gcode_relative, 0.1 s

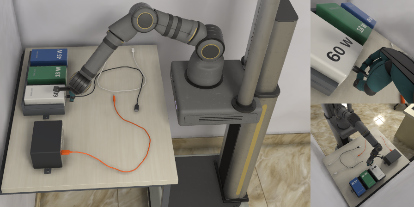R 570 -20 42, 23 -2 -97, -6 -100 1, 0, tips 14 29 90, 16 47 91, 5 38 54. Base. Camera 413 1276 1281, -10 -71 -70, -99 9 5

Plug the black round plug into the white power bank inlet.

G91 G1 X1.5 Y0.4 Z0.1 A0.0 B0.0 C0.0 S0.0
